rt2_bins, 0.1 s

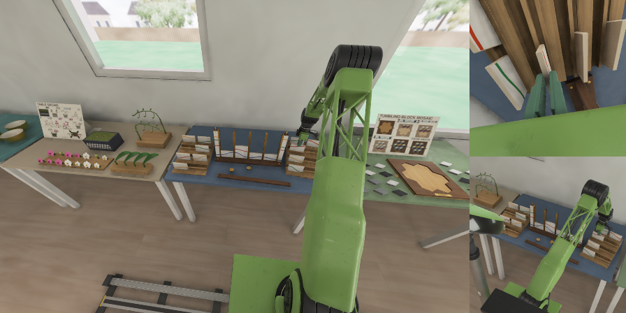R 926 -155 858, 0 0 -100, -99 14 0, 10. Base. Camera 21 204 1588, 71 8 -70, 11 -99 0

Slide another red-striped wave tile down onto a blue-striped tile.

0 127 131 144 128 128 128 239 128 128 128
